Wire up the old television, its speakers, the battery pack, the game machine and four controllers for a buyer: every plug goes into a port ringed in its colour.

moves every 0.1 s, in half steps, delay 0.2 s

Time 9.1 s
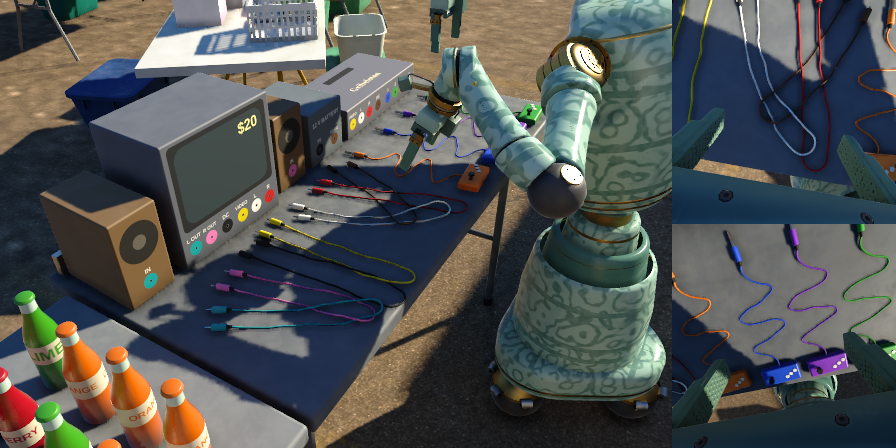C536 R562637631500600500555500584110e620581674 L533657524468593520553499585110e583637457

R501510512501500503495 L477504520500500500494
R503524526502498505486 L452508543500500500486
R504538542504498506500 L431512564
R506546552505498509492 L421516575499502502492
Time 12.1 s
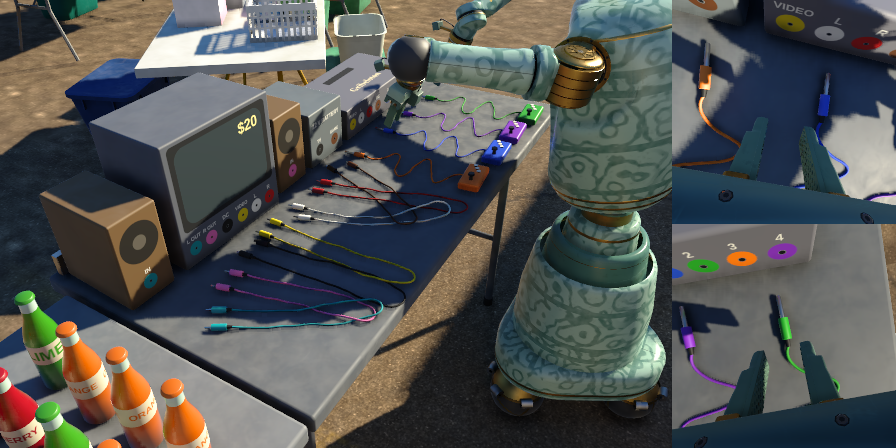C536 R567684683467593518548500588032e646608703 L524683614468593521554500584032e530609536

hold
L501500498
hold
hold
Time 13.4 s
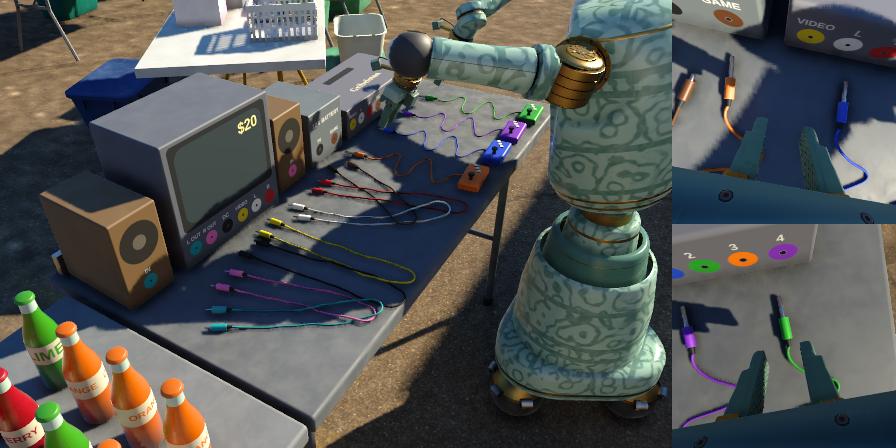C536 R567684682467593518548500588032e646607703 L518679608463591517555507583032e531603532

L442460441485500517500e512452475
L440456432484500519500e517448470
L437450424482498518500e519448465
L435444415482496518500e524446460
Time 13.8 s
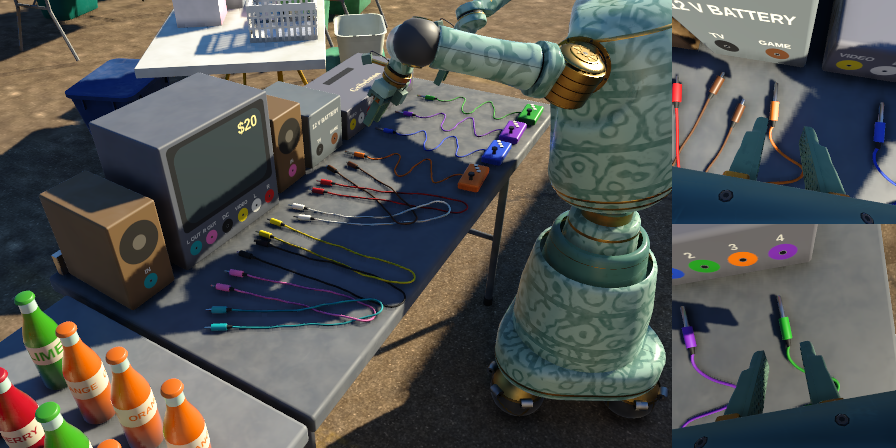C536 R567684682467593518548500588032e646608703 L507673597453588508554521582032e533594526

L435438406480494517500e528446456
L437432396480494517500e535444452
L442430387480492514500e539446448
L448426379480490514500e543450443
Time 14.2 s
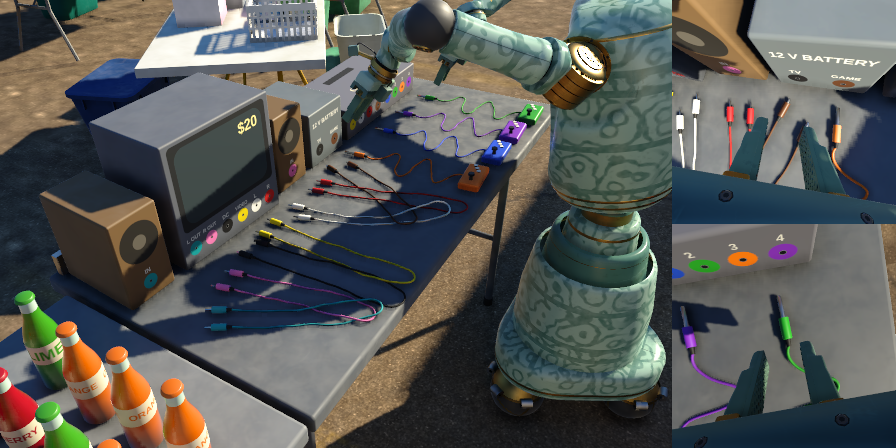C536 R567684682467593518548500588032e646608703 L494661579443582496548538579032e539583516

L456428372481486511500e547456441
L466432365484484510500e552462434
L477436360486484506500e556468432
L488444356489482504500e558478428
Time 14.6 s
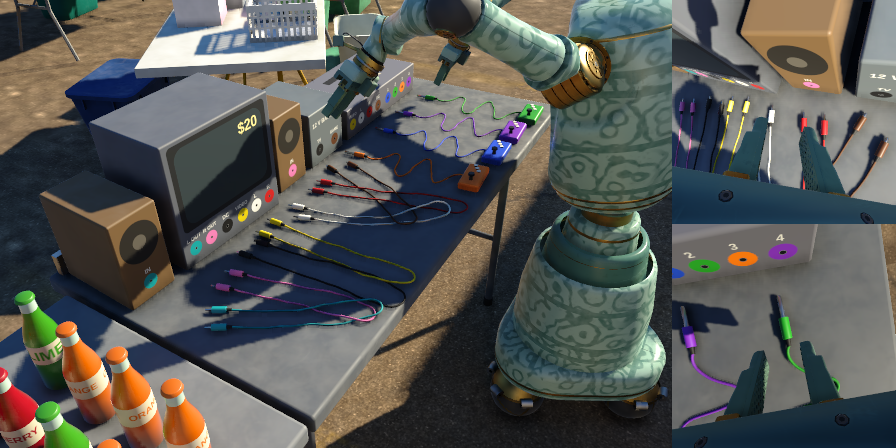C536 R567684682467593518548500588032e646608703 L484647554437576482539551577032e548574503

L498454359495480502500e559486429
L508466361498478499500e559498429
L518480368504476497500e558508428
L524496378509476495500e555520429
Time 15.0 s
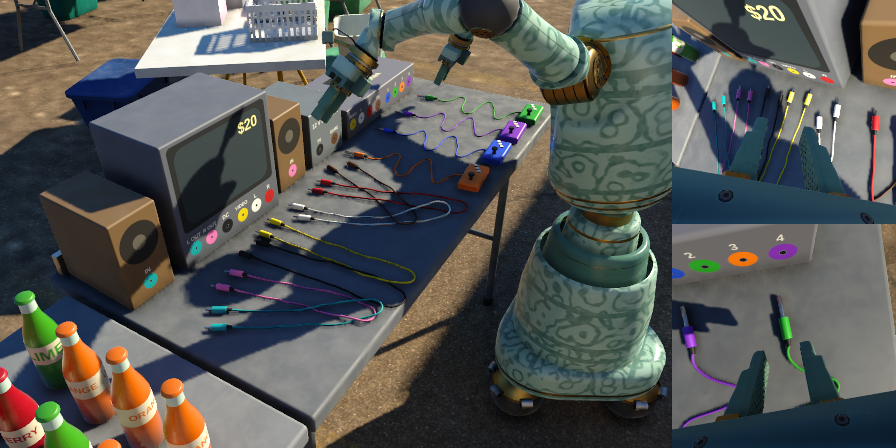C536 R567684682467593518548500588032e646607703 L483636522439574470528555579032e561572487

L531510391512478493500e551530432
L534526408516482490500e547542436
L536538426517484488500e542548442
L536548444520488487500e534554450
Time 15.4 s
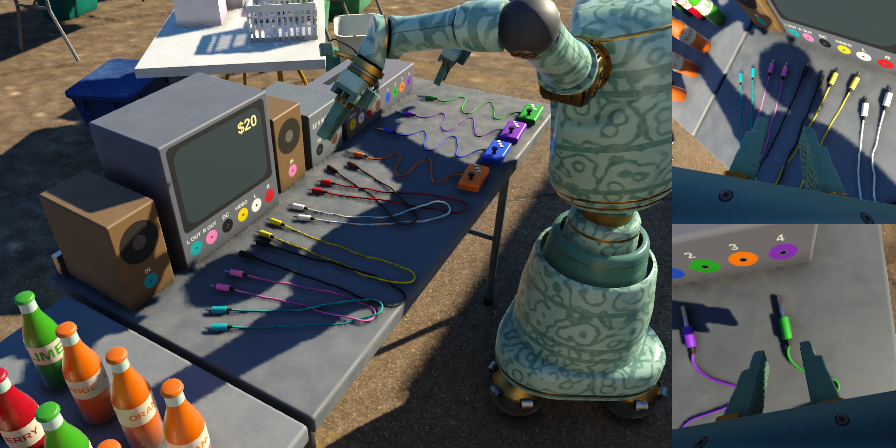C536 R567684682467593518548500588032e646607703 L488639500448579469519546587032e572578472

L536556462520492487500e526560455
L531560482520496486500e519564460
L526562502522500486500e509568469
L520558519522504486500e503568475
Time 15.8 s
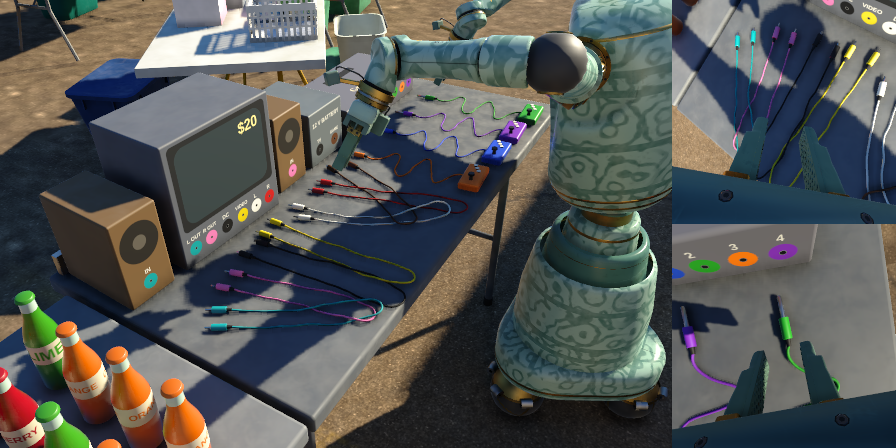C536 R567684682467593518548500588032e646607703 L495650492457588479518532593032e578591462

L517554533521506488500e495566484
L510546543520508490500e487564491
L505538554520508492500e482560496
L500530560519510494500e477552502
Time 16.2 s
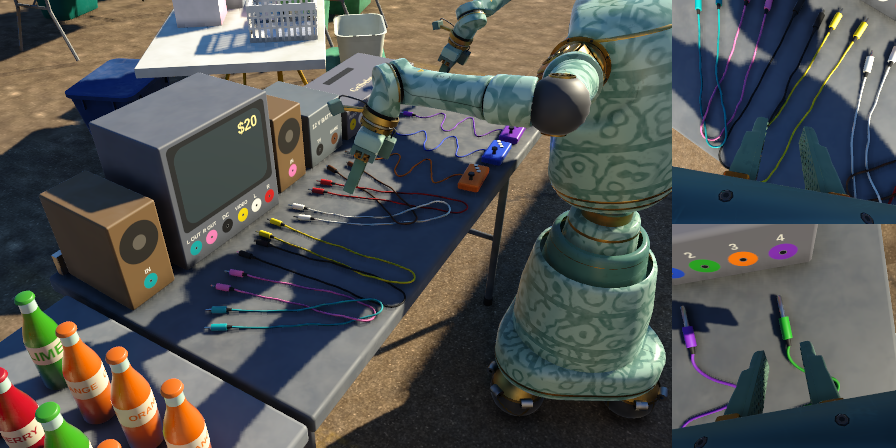C536 R567684682467593518548500588032e646607703 L498660497463593492523517596032e577604459

L495522564516512495500e471542508
R502500501 L492514565515512496500e467538513
L492506565513512495500e466532515
L493498564510514498500e466524515
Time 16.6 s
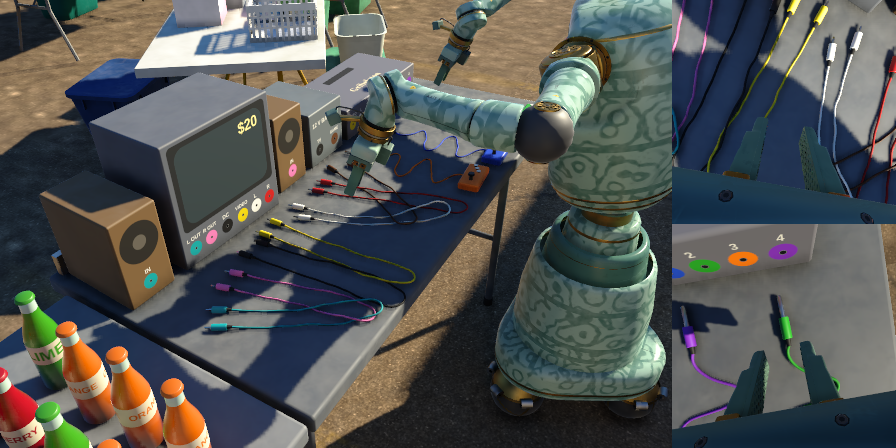C536 R567684682467593518548500588032e646607703 L497666512468594508533503594032e571614460

L493496559507514499500e467516517
L492490556506514501500e471510519
L492486552506512501500e471504519
L493484546504512502500
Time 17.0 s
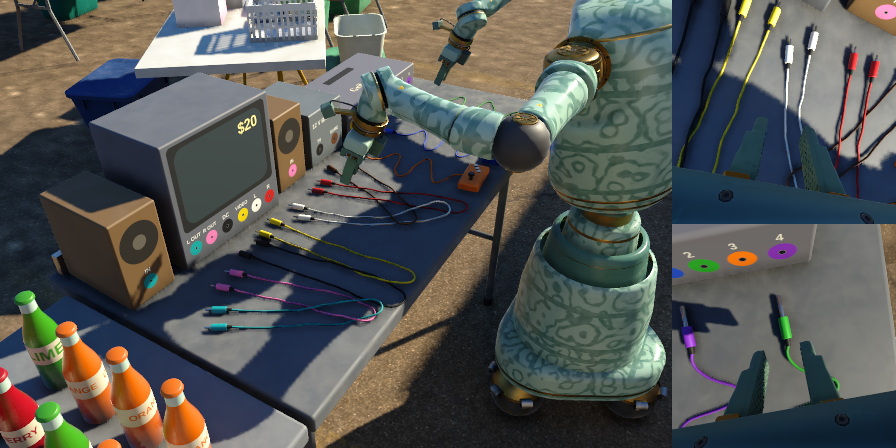C536 R568684682467593518548500588032e646608704 L496666523470594516541498591032e564618464

L494482539501510503500
L494482535501510503500
L496482531501508503500
L496484527498508504500e483492512
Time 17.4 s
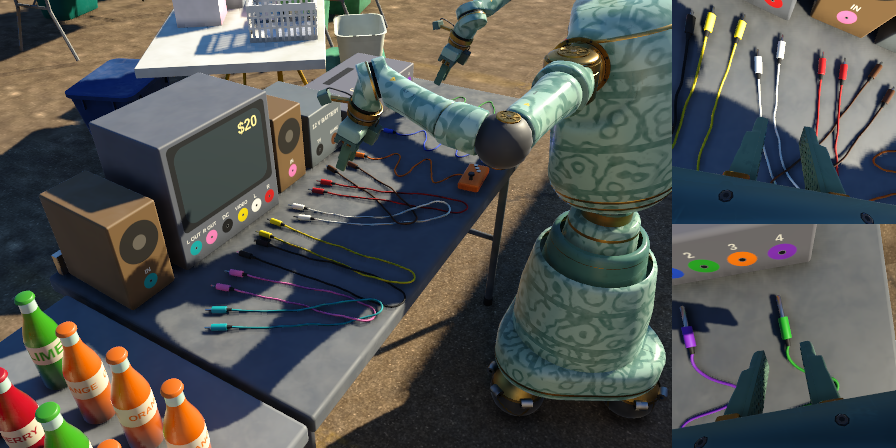C536 R568684682467593518548500588032e646608704 L495662533470593520548497588032e559618468

L497484521498506504500e486492511
L497486516499506502500e489494508
L498490513499504502500e491498505
L497490510e494496504
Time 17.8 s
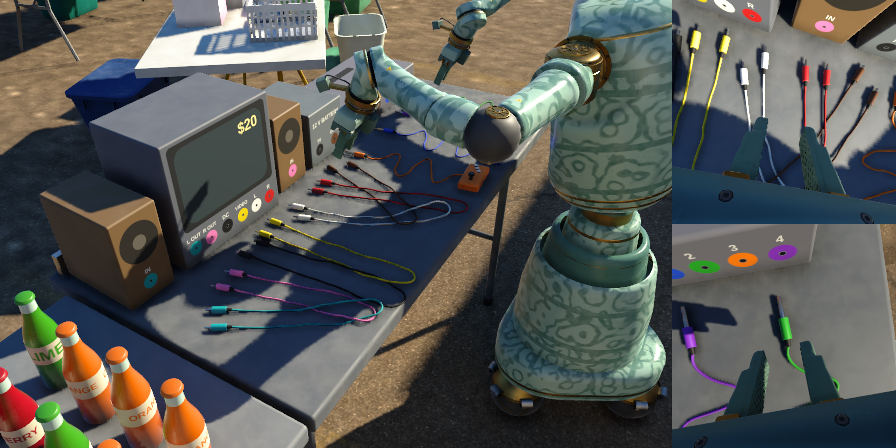C536 R568684682467593518548500588032e646607703 L494659538470593521552498585032e556617470

Re499500502 L499492506499502502500e496488503
L501494503
hold
hold
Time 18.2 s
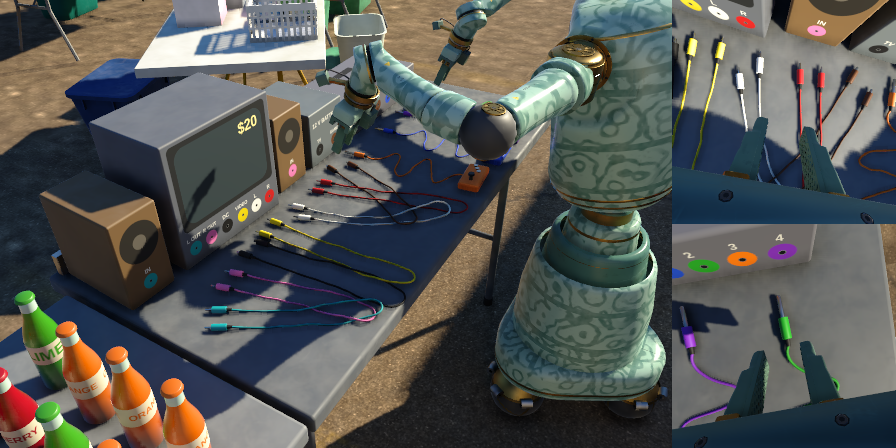C536 R568684682467593518548500588032e646607703 L493657540469593520554500584032e555615471

hold
hold
hold
R493520505500500500497
R483544512499502502494
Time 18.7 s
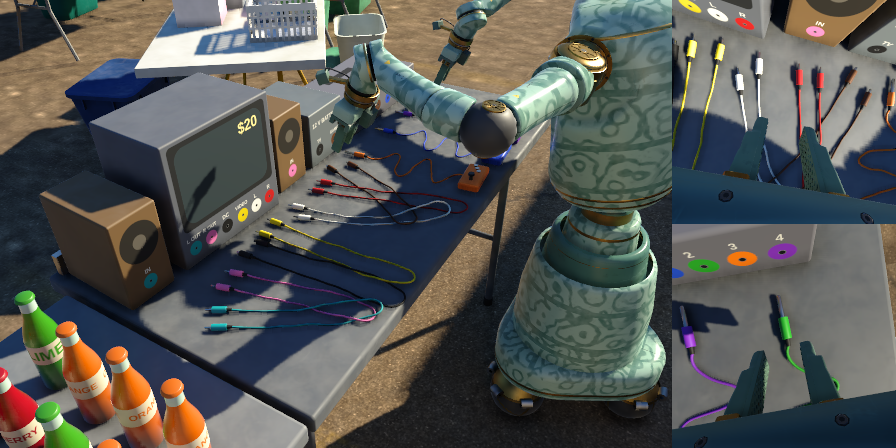C536 R567684683467593518548500588032e646607703 L493657540469593520554500584032e555615471

R480558514
R480558513
R484550510
R488540507
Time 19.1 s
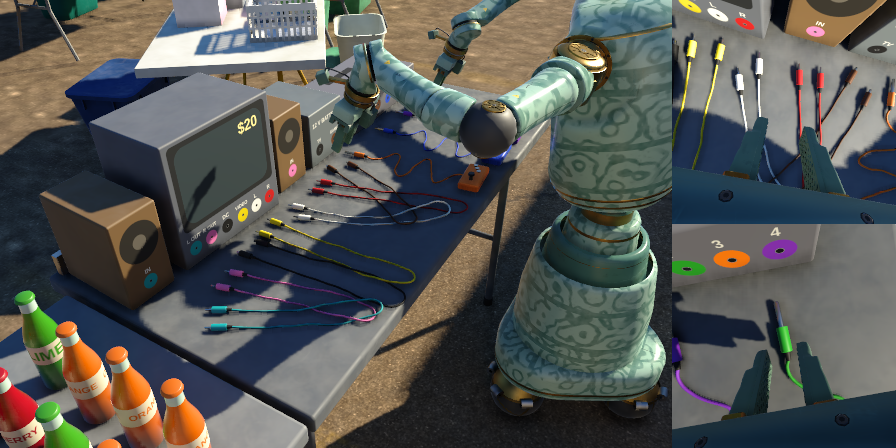C536 R564694685467593518549500587026e642614702 L493657540469593520554500584032e555615471

R494522504
hold
hold
R502506501500500500474
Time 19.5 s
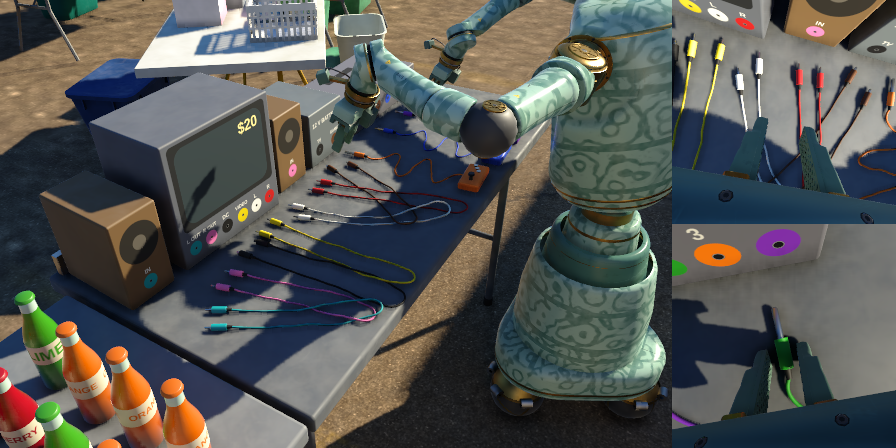C536 R562699686467593518549500587026e640617702 L493657539469593520554500584032e556615471

hold
R500506500
hold
R500504500 L502500505
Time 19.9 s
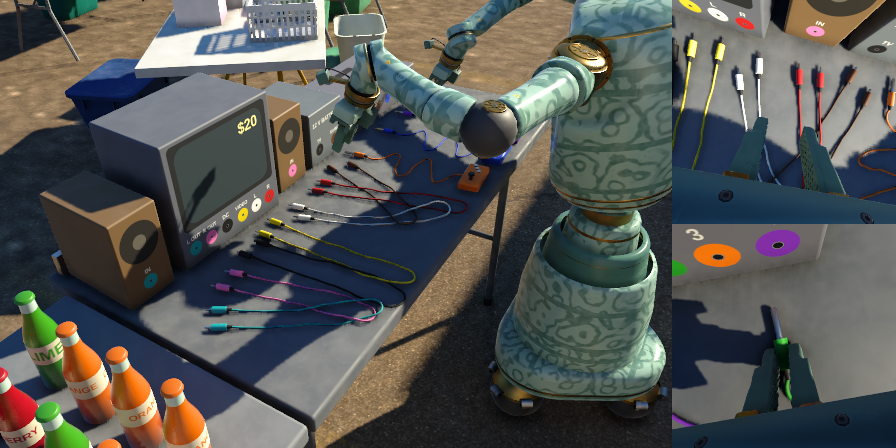C536 R562699686467592519549500587012e640617702 L493657539469593520554500584032e555615471

R500498500 L510508525
R500488500 L520516550
R500474500 L530524575
R503462499 L537526587
R497456496 L539530593
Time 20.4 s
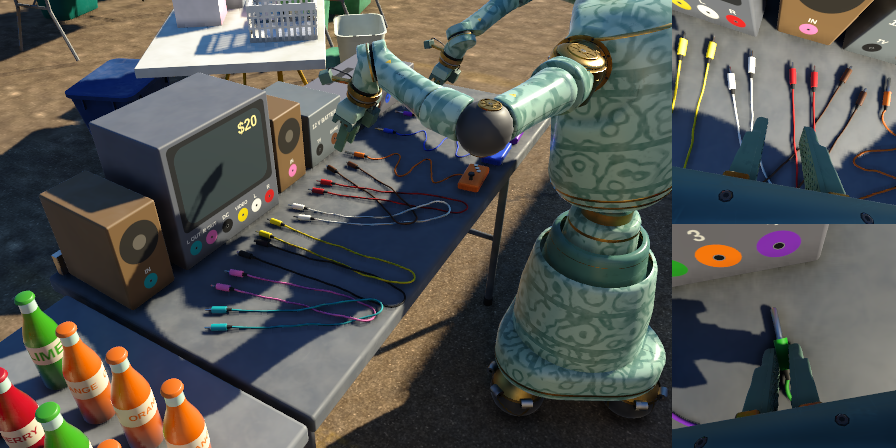C536 R562698686467593518549500587012e641615702 L496660546469593520554500584032e552614475

R494456490 L538530595
R486460484500502500500 L538530595
R480468477500504500500 L539528593e455490574
R475478470500504500500 L541530594
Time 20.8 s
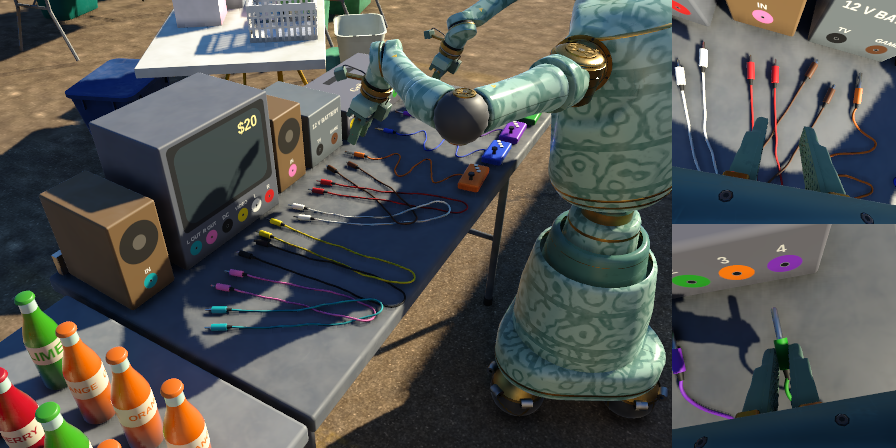C536 R561689685467593518549500587012e640611701 L504666566468593520554500584032e542614486

R472488466500504500500 L538530595500500500500
R470494465500504500500 L539532593
R469498467500506500500 L539528593
R468504469500506500500 L539528593
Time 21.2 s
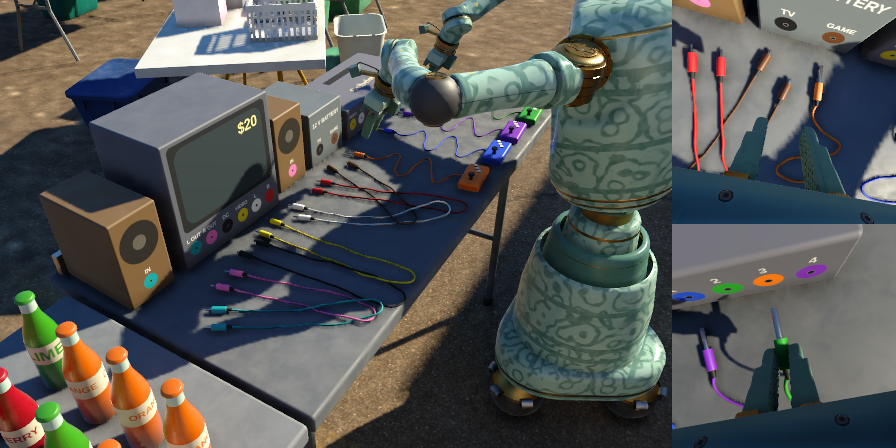C536 R555685678468593520552500585012e633609697 L513673588468593520554500584032e534613504

R468512473500504500500 L538528595
R474518485 L539532593
R480520495 L538530590501500498500
R488518501 L531522573
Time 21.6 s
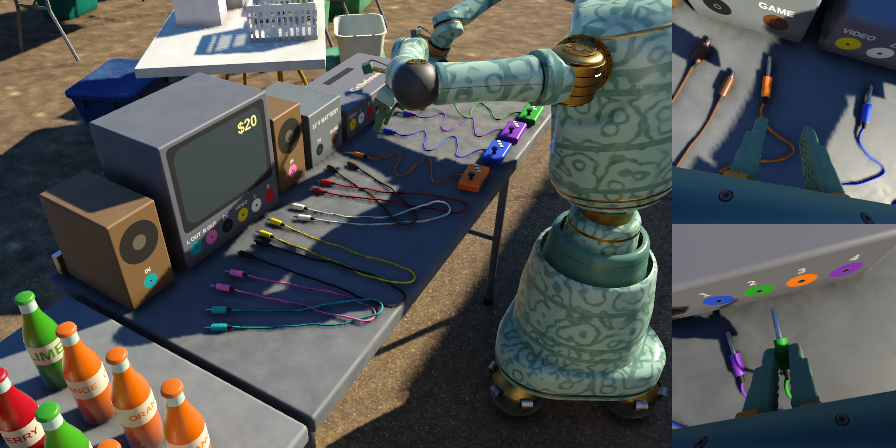C536 R549687673469593520555500584012e626611692 L520679605468593520554500584032e530615525

R493512501 L523514553e502502559
L512508526
R501502498 L505502509
hold
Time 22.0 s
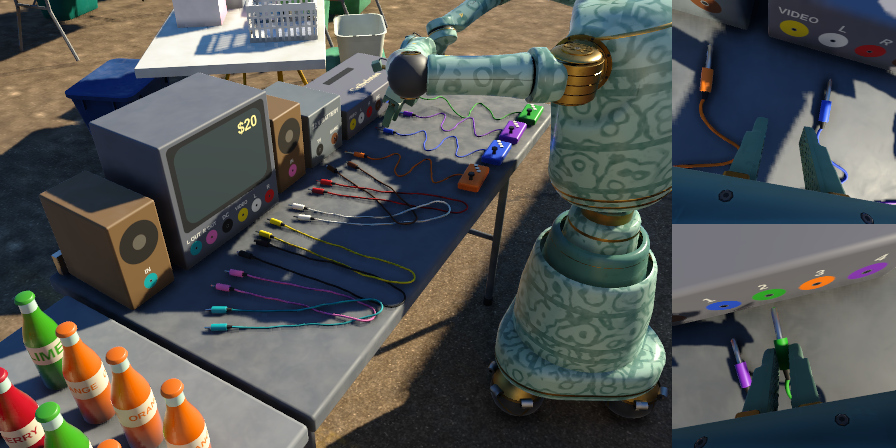C536 R546691673468593520555500584012e624613691 L526684619468593520554500584032e530616538

hold
R500498500
hold
R497498501
R490500506
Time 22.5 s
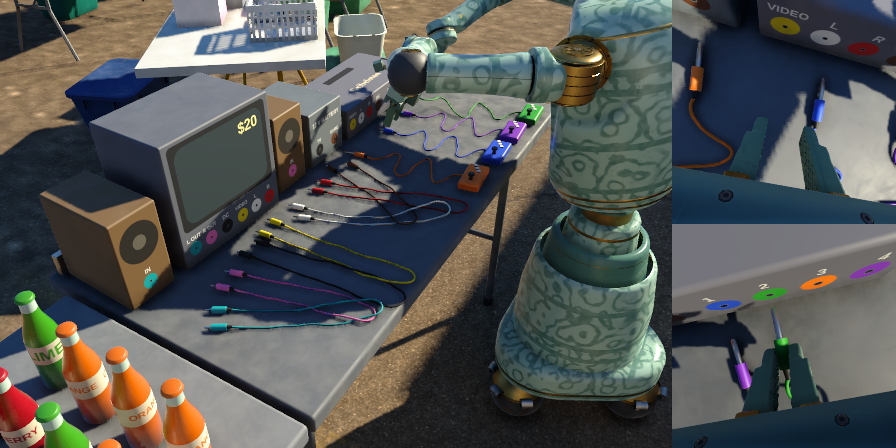C536 R546691673468593520555500584012e624613691 L526684619469593521554500584032e530616537

R484500510
R480498513
R478498514
R478498514
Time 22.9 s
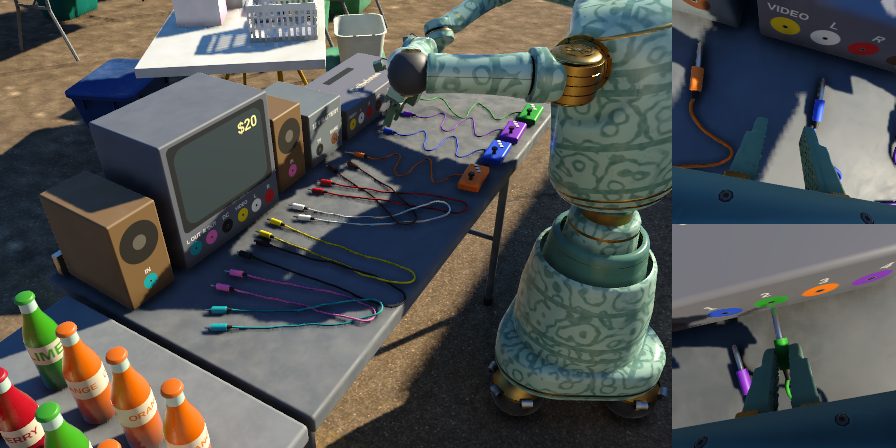C536 R544691675469593520555500584012e623614690 L526684619469593521554500584032e530616537

R477498515
R476496517
R472500520
R470500521
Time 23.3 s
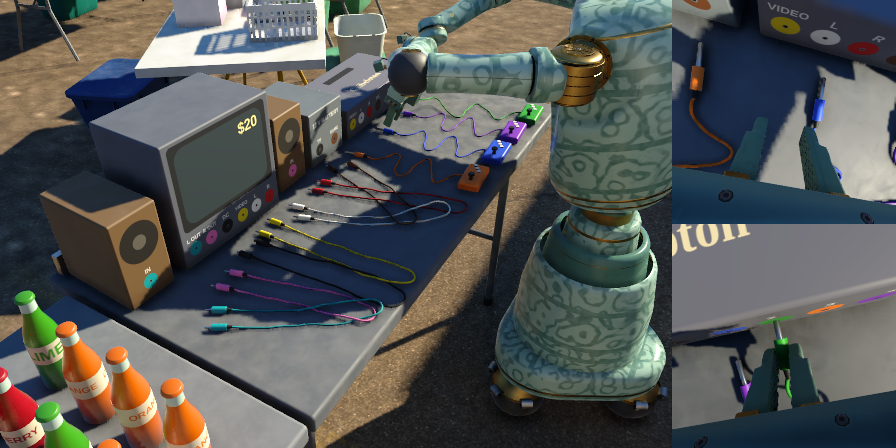C536 R540691677470593520555500584012e621615688 L526683619468593521554500584032e530616537

R469500523
R476502517
hold
hold
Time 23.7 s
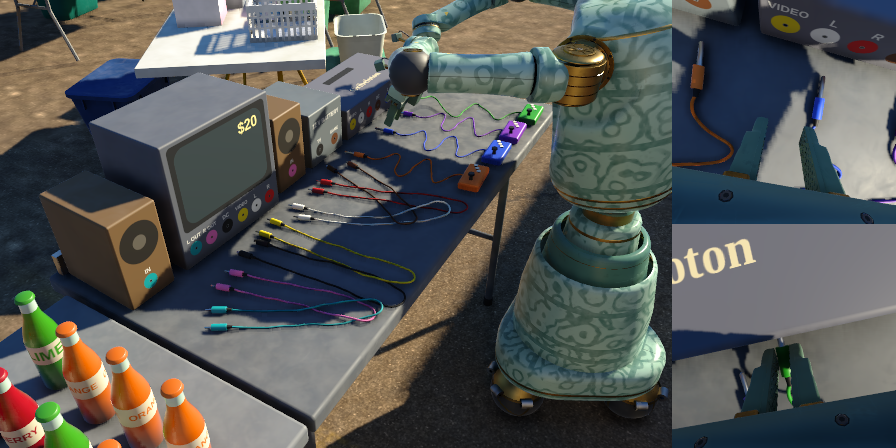C536 R537690679470593519555500584012e619616687 L526683619468593521554500584032e530616537

R496500505
R499498502
R500498500
R500498500501500503513
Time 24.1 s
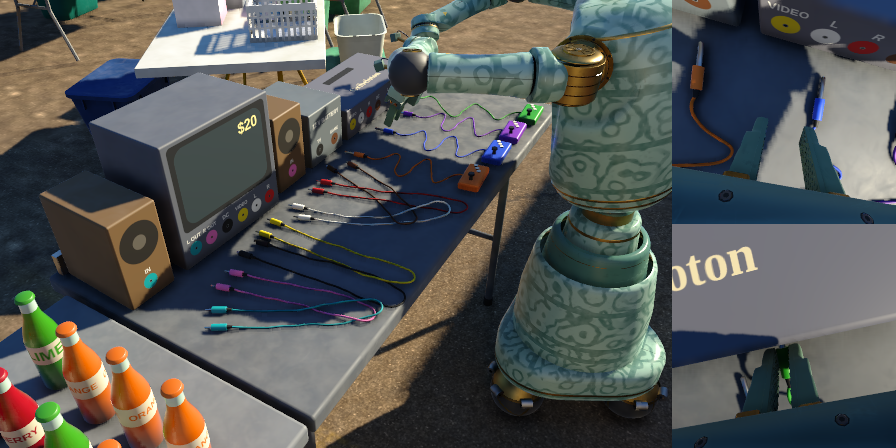C536 R537690679469593520555500584011e619615687 L526684619468593521554500584032e530616537

hold
hold
hold
hold
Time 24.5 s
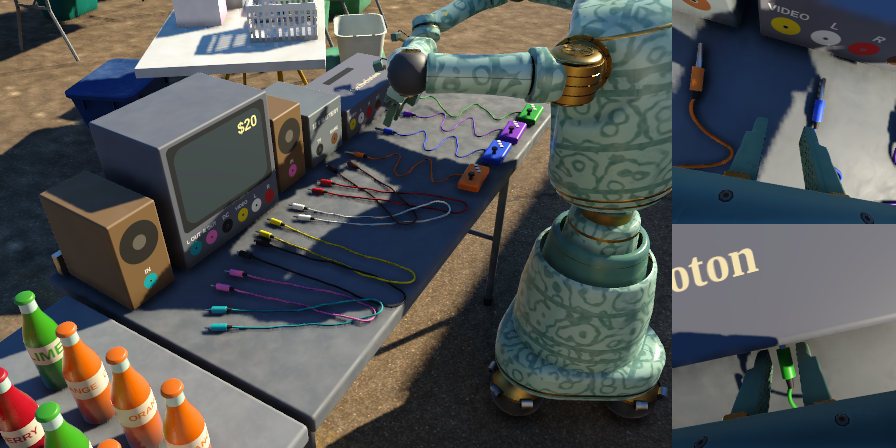C536 R536690679468593520555500584024e619615688 L526684619469593521554500584032e530616537

hold
R509502495
R515506492501500498476
R512506493
hold
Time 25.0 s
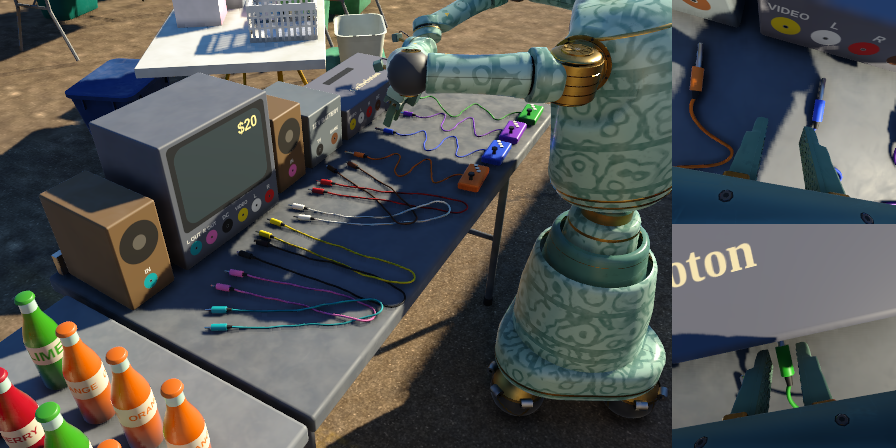C536 R538691678469593521554500584012e620615688 L526684619469593521554500584032e530616537

hold
R503500499
R499500502
R493500505
R488500507500500500500
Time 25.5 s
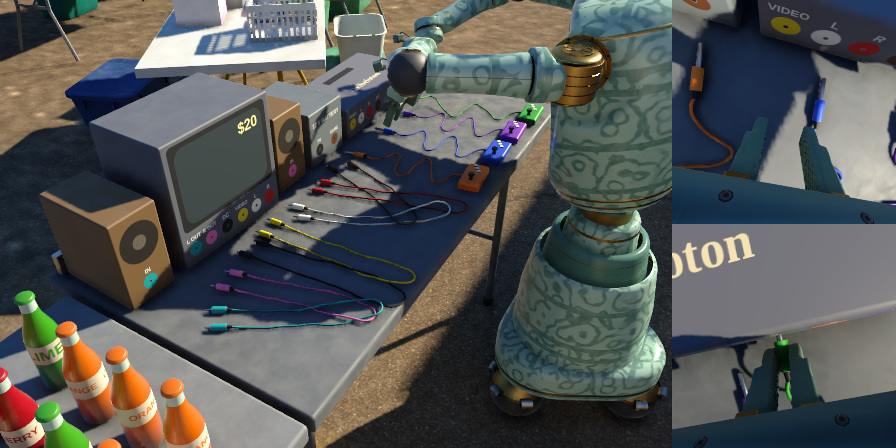C536 R538691678469593521555500584012e620615688 L526684619468593521554500584032e530616537

R483500512
hold
hold
hold
